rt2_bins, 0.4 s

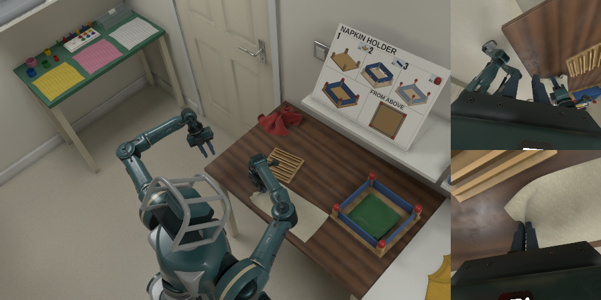R 477 121 773, 0 -5 -100, 5 -100 5, 4. L 400 375 901, 0 -42 -91, 80 -55 25, 26. Base. Camera -168 -657 2369, 33 53 -78, 73 -67 -14

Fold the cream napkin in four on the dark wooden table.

0 128 126 129 128 128 128 240 128 128 128 128 128 128 194 128 128 128
